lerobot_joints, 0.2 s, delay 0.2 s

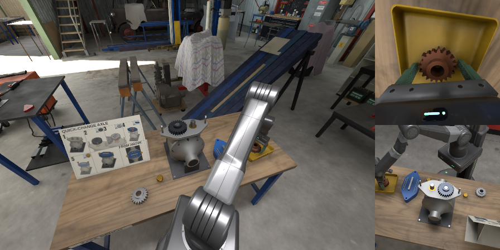R joints 17 71 58 0 51 21, 649 -253 24, 0 0 -100, 62 78 0, 98. Torso joints 465. Camera -86 21 793, 72 20 -67, 27 -96 0
{"j1.pos": 17.4, "j2.pos": 70.6, "j3.pos": 58.4, "j4.pos": 0.1, "j5.pos": 51.1, "j6.pos": 21.0, "grip.pos": 89, "t1.pos": 464.7}

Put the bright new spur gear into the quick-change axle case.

{"j1.pos": 17.5, "j2.pos": 68.8, "j3.pos": 59.1, "j4.pos": 0.1, "j5.pos": 52.3, "j6.pos": 20.9, "grip.pos": 90, "t1.pos": 464.7}
